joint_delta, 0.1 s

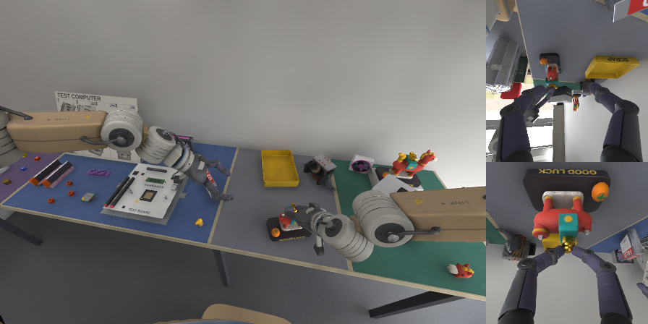R joints 81 23 -116 113 -34 -58 50, 440 -92 132, 66 25 -71, -31 95 5, 9, tips 0 -11 145, 0 14 146. L joints 87 45 -103 104 -35 4 -14, 442 126 202, 21 -63 -74, 95 31 1, 72, tips 0 45 146, 0 -44 147. Torso joints 589. Base. Camera 98 16 659, 69 13 -71, 18 -98 0

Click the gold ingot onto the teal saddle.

R501501501503498499502491t500508497i500488496 L498504500505501495503494t500494500i500506500 B500500500
